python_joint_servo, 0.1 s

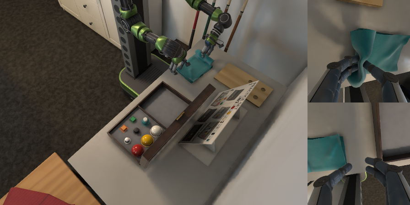R joints 8 4 102 41 -104 98, 487 -210 123, 0 0 -100, -10 -99 0, 31, tips 0 -24 145, 12 23 146, -12 23 146. L joints -6 11 79 55 -89 90, 515 44 60, -3 -26 -97, -9 -96 26, 5, tips 0 16 145, 12 -6 147, -12 -6 147. Torso joints 719. Base. Camera 946 -882 1120, -36 36 -86, 74 68 -3
right.servo_j([0.147, 0.064, 1.783, 0.720, -1.807, 1.715])
right.gripper.move(0.031)
right.move_thumb(0.000, -0.024, 0.145)
right.move_index(0.012, 0.023, 0.146)
right.move_middle(-0.012, 0.023, 0.146)
left.servo_j([-0.113, 0.184, 1.376, 0.961, -1.548, 1.573])
left.gripper.move(0.005)
left.move_thumb(0.000, 0.016, 0.145)
left.move_index(0.012, -0.006, 0.147)
left.move_middle(-0.012, -0.006, 0.147)
torso.move(0.719)
base.move(0.000, 0.000, 0.000)

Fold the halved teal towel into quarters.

right.move_thumb(0.000, -0.025, 0.145)
right.move_middle(-0.012, 0.024, 0.146)
left.servo_j([-0.212, 0.189, 1.394, 0.959, -1.480, 1.650])
left.gripper.move(0.000)
left.move_thumb(0.000, 0.001, 0.139)
left.move_index(0.012, 0.006, 0.141)
left.move_middle(-0.012, 0.005, 0.142)
